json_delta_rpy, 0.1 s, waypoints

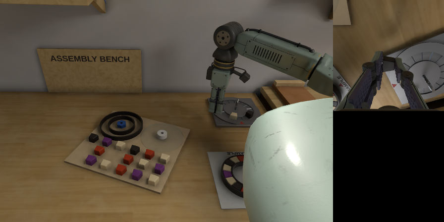R 755 43 73, 0 0 -100, 92 -40 0, 21. Base. Camera 44 261 543, 82 -5 -57, -4 -100 3

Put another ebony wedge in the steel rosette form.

{"arm": {"position": {"x": 20.0, "y": -46.3, "z": -4.9}, "rotation": {"roll": 0.2, "pitch": -0.1, "yaw": -18.9}, "grip": 0.14}, "base": {"forward": -0.1, "left": 0.3, "turn_left": 0.0}}
